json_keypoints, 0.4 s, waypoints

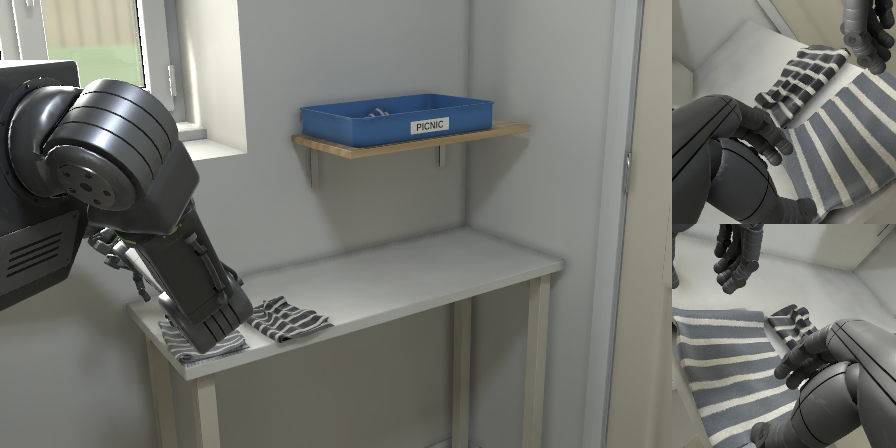R 556 80 896, 11 9 -99, 99 -11 10, 38, tips 13 14 104, 18 65 105, 3 65 105, -10 65 102, -23 66 92. L 628 182 896, 2 -11 -99, -72 69 -9, 38, tips 13 -14 104, 17 -65 105, 3 -64 105, -11 -65 102, -23 -67 92. Base. Camera -459 -652 1420, 88 37 -29, 38 -93 -3
{"right": {"points": [542.8, 69.2, 1015.0, 527.4, 83.4, 893.3, 584.9, 76.8, 899.1], "thumb": [13.1, 14.0, 104.4], "index": [17.6, 64.7, 105.3], "middle": [3.3, 64.9, 105.4], "ring": [-10.4, 65.1, 102.4], "little": [-23.4, 66.5, 92.0]}, "left": {"points": [626.5, 195.3, 1015.1, 607.6, 201.9, 893.3, 649.3, 162.2, 898.4], "thumb": [12.9, -14.3, 104.2], "index": [17.3, -65.0, 105.0], "middle": [3.5, -64.3, 105.2], "ring": [-10.7, -65.3, 102.3], "little": [-23.0, -67.2, 91.7]}, "base": [0.0, 0.0, 0.000]}

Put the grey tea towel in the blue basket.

{"right": {"points": [543.7, 72.8, 966.8, 529.0, 88.4, 845.2, 586.2, 79.7, 851.0], "thumb": [13.0, 14.3, 104.4], "index": [17.5, 64.9, 105.3], "middle": [3.3, 64.8, 105.4], "ring": [-10.4, 64.9, 102.4], "little": [-23.3, 66.3, 92.0]}, "left": {"points": [629.7, 194.1, 966.8, 610.8, 200.9, 845.0, 651.8, 160.5, 850.1], "thumb": [13.1, -14.6, 104.2], "index": [17.3, -65.2, 105.0], "middle": [3.5, -64.2, 105.2], "ring": [-10.8, -64.2, 102.3], "little": [-22.9, -66.6, 91.7]}, "base": [-0.1, 0.1, 0.000]}
